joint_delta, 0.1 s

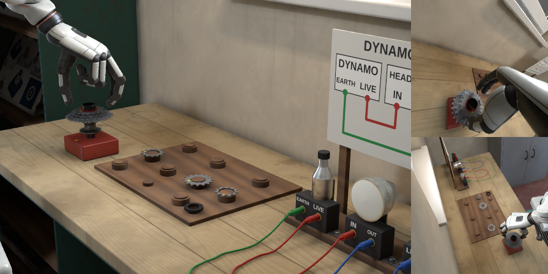R joints -49 -2 108 -61 80 65, 468 292 145, -1 0 -100, 90 -43 -1, 82, tips 21 15 177, 34 118 178, 9 118 178, -14 58 91, -31 56 81. Torso joints 361. Camera 16 -1311 581, 41 86 -31, 90 -43 -1

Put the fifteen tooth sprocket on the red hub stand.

Rt500500500i500500500m500500500r500499502l501500502
